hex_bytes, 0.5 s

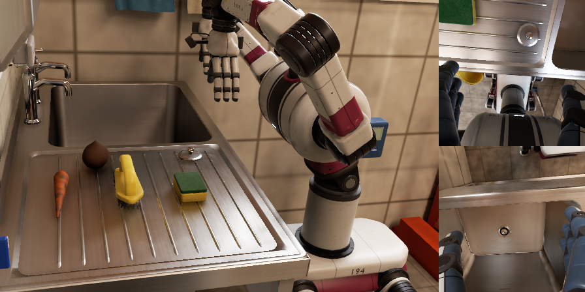R -4 429 1615, 0 100 0, 27 0 -96, 126, tips 0 -75 145, 23 74 147, 0 74 147, -23 74 147. L 30 395 1268, 0 100 0, -27 0 96, 126, tips 0 76 145, 23 -74 147, 0 -74 147, -23 -74 147. Camera 1512, 3 41 91, 100 -8 0

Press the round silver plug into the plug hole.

6DFAC783F8008008003048008C27FB8007267FA8007267FA8007267FAA1276C89B83C839A4730780073D7FC8008E87FA8008E87FA8008E87FA
